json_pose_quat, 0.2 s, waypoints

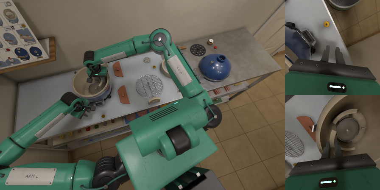R 600 107 171, 0 0 -100, 49 87 0, 14. L 452 283 122, -1 1 -100, -63 78 1, 19. Base. Camera 63 87 940, 37 -19 -91, -48 -87 -1
{"right": {"position": [0.600, 0.107, 0.171], "rotation": [0.002, -0.253, -0.967, -0.001], "gripper": 0.014}, "left": {"position": [0.452, 0.283, 0.122], "rotation": [0.002, 0.335, -0.942, -0.005], "gripper": 0.019}, "base": [0.000, 0.000, 0.000]}

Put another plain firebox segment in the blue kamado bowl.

{"right": {"position": [0.599, 0.104, 0.140], "rotation": [0.003, -0.253, -0.967, -0.001], "gripper": 0.000}}
